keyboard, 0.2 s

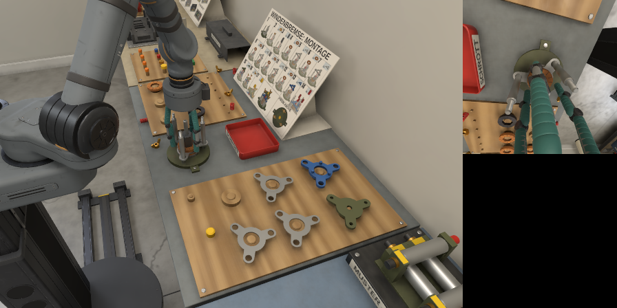R -124 646 752, -1 100 0, -29 -1 -96, 69. Base. Camera 1549, 1 68 73, 100 -1 0

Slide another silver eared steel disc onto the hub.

> r26
